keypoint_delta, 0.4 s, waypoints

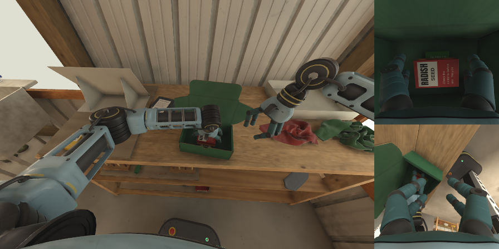R 249 353 293, -25 97 3, 38 13 -92, 40, tips 18 -28 131, 19 28 131, -19 28 131, -19 -28 131. L 98 495 377, 10 92 38, 97 0 -25, 112, tips 19 66 131, 19 -66 131, -19 -66 131, -19 66 131. Base. Head 10 48. Camera 1397, 0 74 67, 100 0 0

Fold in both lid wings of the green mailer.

R483483539540514461522497492t500507499i500491498m500492499r500508499 L471415489466500518525502486t500479500i500518500m500519500r500481500 B500500500
